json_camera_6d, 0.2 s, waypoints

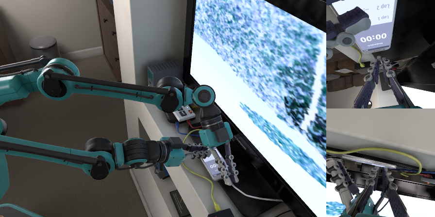R 136 140 925, 84 7 54, -40 -60 69, 11. L 200 206 838, 32 95 1, 90 -31 30, 10. Camera 757, 1 -75 -66
{"right": {"position": [0.136, 0.140, 0.925], "rotation": [-0.375, 0.793, 0.480, -0.395, -0.605, 0.691], "gripper": 0.011}, "left": {"position": [0.200, 0.206, 0.838], "rotation": [-0.288, 0.087, 0.954, 0.902, -0.309, 0.301], "gripper": 0.010}}

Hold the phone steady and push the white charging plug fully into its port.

{"right": {"position": [0.149, 0.140, 0.934], "rotation": [-0.349, 0.796, 0.495, -0.401, -0.604, 0.689], "gripper": 0.011}, "left": {"position": [0.198, 0.207, 0.841], "rotation": [-0.288, 0.089, 0.954, 0.903, -0.307, 0.301], "gripper": 0.000}}
